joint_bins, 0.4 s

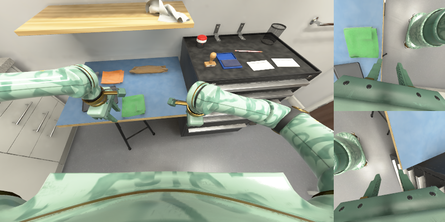R joints 58 31 -71 129 98 -135 44, 371 -100 928, 24 1 -97, 97 0 24, 49. L joints 93 60 -100 130 103 -90 5, 374 221 948, 7 -8 -99, -100 6 -8, 41. Torso joints 344. Base. Head 0 58. Camera 131 -2 1366, 53 0 -85, 0 -100 0

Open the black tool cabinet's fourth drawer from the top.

128 129 128 129 129 128 128 113 129 127 128 129 128 127 130 94 128 126 106 129 128 128
